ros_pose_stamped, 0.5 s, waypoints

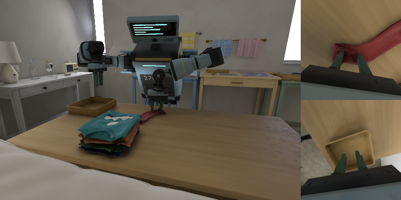R 517 -244 174, 0 -1 -100, 100 -10 0, 28. L 463 96 23, 3 -6 -100, 53 -85 7, 42. Base. Camera 1383 343 354, -92 -28 -27, -29 96 0
right_pose: {position: {x: 0.5166, y: -0.2444, z: 0.1737}, orientation: {x: 0.741, y: 0.672, z: -0.002, w: 0.004}}
right_gripper: {position: 0.0283}
left_pose: {position: {x: 0.4631, y: 0.0959, z: 0.0232}, orientation: {x: 0.960, y: 0.276, z: 0.007, w: 0.035}}
left_gripper: {position: 0.0416}
base: {forward: 0.0000, left: 0.0000, turn_left: 0.000}

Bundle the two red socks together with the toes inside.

right_pose: {position: {x: 0.5168, y: -0.2443, z: 0.1736}, orientation: {x: 0.741, y: 0.672, z: -0.002, w: 0.004}}
left_pose: {position: {x: 0.4615, y: 0.0993, z: 0.0411}, orientation: {x: 0.960, y: 0.277, z: 0.014, w: 0.049}}
left_gripper: {position: 0.0446}
